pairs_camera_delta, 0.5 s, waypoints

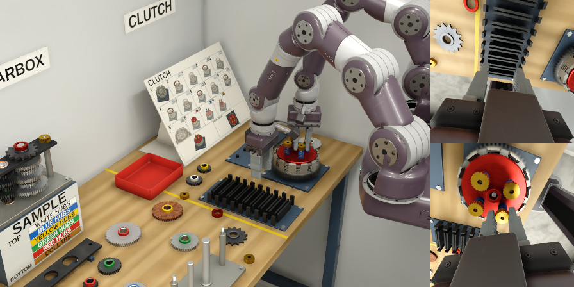R 259 4 1803, -1 87 50, 100 5 -7, 24. L 127 71 1655, 1 87 49, 54 -42 73, 45. Base. Camera 1019, 0 -87 -50

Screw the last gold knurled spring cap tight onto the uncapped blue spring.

R: position x=+1 y=+1 z=+0 rotation rx=-0.4 ry=+53.8 rz=+30.6 grip=-24 | L: position x=+0 y=+0 z=+0 rotation rx=-0.1 ry=+0.0 rz=+0.0 | base forward=+0 left=+0 turn_left=+0.0
